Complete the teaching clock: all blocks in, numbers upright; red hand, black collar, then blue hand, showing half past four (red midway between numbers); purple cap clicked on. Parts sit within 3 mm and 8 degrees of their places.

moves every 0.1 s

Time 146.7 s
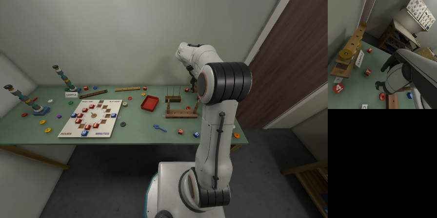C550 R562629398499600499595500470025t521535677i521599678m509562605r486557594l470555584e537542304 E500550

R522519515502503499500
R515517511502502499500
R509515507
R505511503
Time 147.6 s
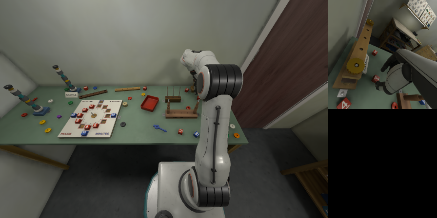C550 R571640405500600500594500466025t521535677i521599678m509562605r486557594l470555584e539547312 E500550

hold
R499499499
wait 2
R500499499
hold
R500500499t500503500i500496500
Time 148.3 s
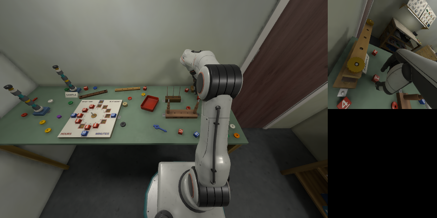C550 R571640405500600500594500466025t521535677i521599678m509562605r486557594l470555584e539547312 E500550

R501508499500501500500t500504499i500496499
R501517499t501509498i501491498m500500497r500500497l501501498
R501520499t500502499i500497499m500500501r499500500l501500500
R500514499t500505499i500494499m500500498r500500498l500500499
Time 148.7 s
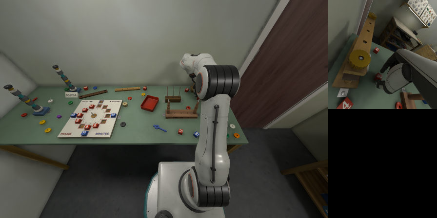C550 R571647405500600500594500465015t522541676i522593677m509562604r486557593l470556584e539549314 E500550

R500507499t501509498i501491498m500500496r500500496l500500496
R500502499t501512497i501488497m500500495l501501496
Rt500494502i499505502m500500503r500500503l500500502
Rt499491502i498508502m500500503r500500503l500500502
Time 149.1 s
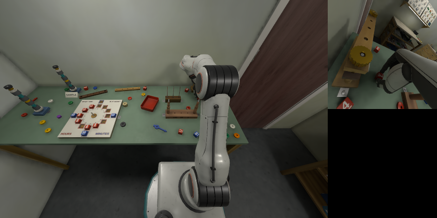C550 R571648405500600500594500465012t522543676i522591677m509561602r486557591l470556582e539549314 E500550

Rt499495501i499505501m500500505r500500504l500499504
Rt500507499i500493499m500500499r500501499l501500500
Rt501515497i502485497m500500495r500500496l501501496
Rt500504500i500496500m500500501r500500501l500500501
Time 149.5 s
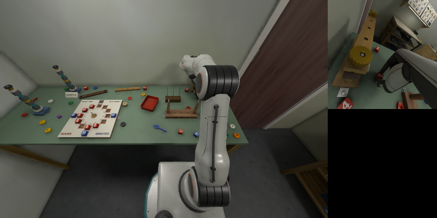C550 R571648405500600500594500465008t522545676i522588677m509562601r486557590l470556581e539549314 E500550

Rt500498501i500502501
Rt500503499i500496499m500500502r500500502l500500502
Rt501510497i501490497m500500496r500500496l501501496
Rt501514497i502485496l501501496
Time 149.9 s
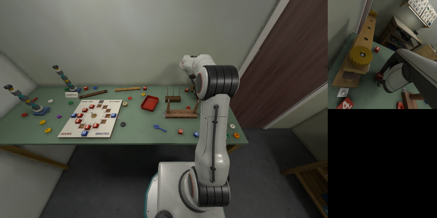C550 R571648405500600500594500465008t522545675i522588677m509561602r486557591l470556581e539549314 E500550

Rt501513497i502487496m500500495r500500496l501501496
Rm500500495r500500496l501501497
Rr500500496l501501497
Rm500500496r499501496l500501497
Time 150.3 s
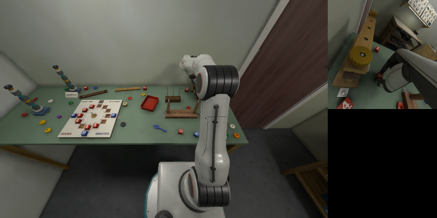C550 R571648405500600500594500465008t522545676i522587677m510562597r486557586l470557578e539549314 E500550

R500497499m500500496r499501496l500501497
R500488499
R498477499500499501500m500500496r500501497l500501497
R491464498500495501500
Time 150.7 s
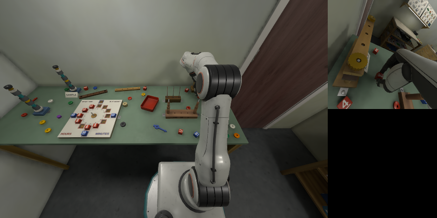C550 R570642405500600500594500467008t522545676i522587677m510562592r486558582l469559574e539548312 E500550

R482456497500490500500m499501497r500502498l500501498
R474455495500485500500
R468457494500482500500m500502498r499502498
R467458494500481500500
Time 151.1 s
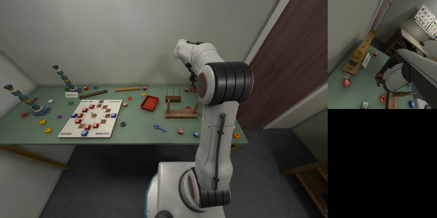C550 R558622403500600500599500489009t522545676i522587677m509563589r486560580l469560573e536541301 E500550

R468460495500482500500
R467463495500482500500
R467467495500481500500
R467475495500481501500
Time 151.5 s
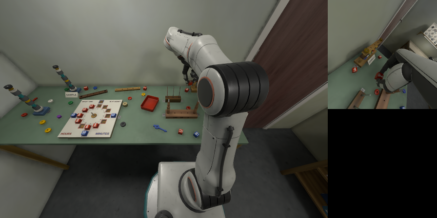C550 R545609401501600500599499515009t522545676i522587677m510564588r485560580l469560573e533535290 E500550

R468482494500482501500
R467489494500482501500
R468492494500482501500
R468496494501482501500
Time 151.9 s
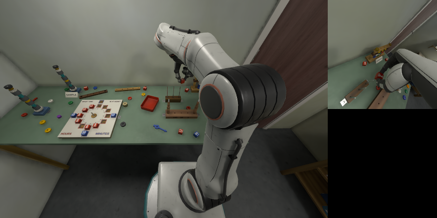C550 R529603399501600499590500544009t522545676i522587677m510564588r485560580l469560573e532533282 E500550

R467498495501481501500
R467499495500481501500
R468499495500482501500
R467501494501481501500
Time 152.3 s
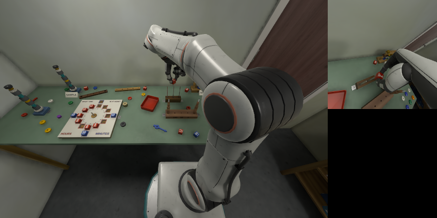C550 R516603397501600499576500565009t522545676i522587677m510564588r485560580l469560573e532531276 E500550

R468502494501481501500
R468504494500482502500
R468505495500482502500
R468507495500481501500
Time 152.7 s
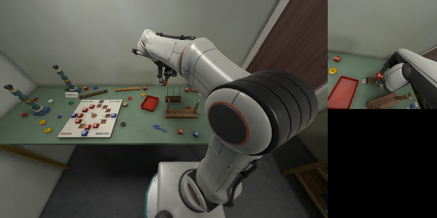C550 R500605395501600500551500586009t522545676i522587677m510564588r485560580l469560573e533530272 E500550

R468508495501481501500
R468508495501482502500
R469507495500482502500
R468508494500481501500
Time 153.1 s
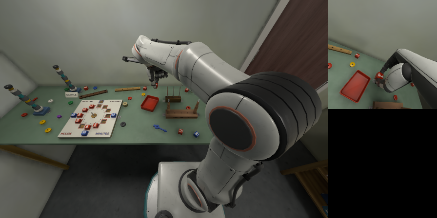C550 R485609393501600500525500597009t522545676i522587677m510564588r485560580l469560573e532530271 E500550

R467509495500481501500
R467508495500482502500
R468508495500482502500
R469508495501482502500
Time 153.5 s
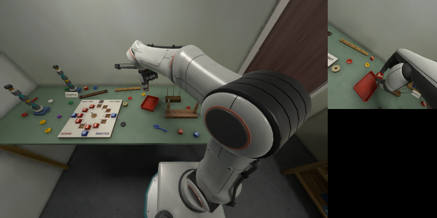C550 R472612391501600500501500600009t522545676i522587677m510564588r485560580l469560573e531530272 E500550

R468509495500481502500
R468509495500481502500
R469508496500482502500
R468508495500482501500
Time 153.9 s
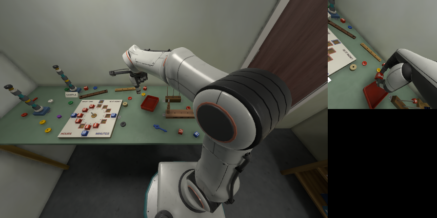C550 R456617389501600500469500595009t522545676i522587677m510564588r485560580l469560573e528531275 E500550

R468508495500482501500
R468508495500482502500
R468508496500481502500
R468508496500481502500
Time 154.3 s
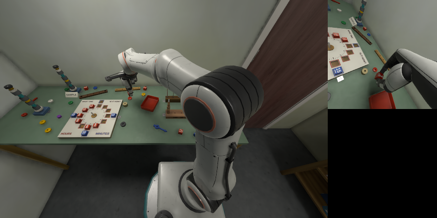C550 R441621387501600500443501582009t522545676i522587677m510564588r485560580l469560573e524533280 E500550

R468508495500482502500
R469508495500482502500
R468508496499482502500
R468508496499482502500
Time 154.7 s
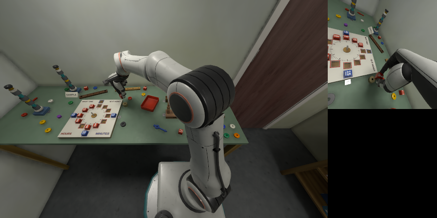C550 R427624385501600500423501564009t522545676i522587677m510564588r485560580l469560573e518537286 E500550

R467509495500481502500
R467509495500481501500
R468508496499482501500
R468508496499482502500
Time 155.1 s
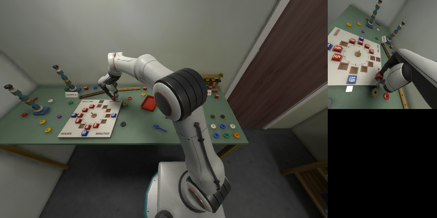C550 R413628383501600500408501539009t522545676i522587677m510564588r485560580l469560573e510543294 E500550

R468508495499482502500
R468508495500482502500
R471508495500483501500
R474508496499485501500
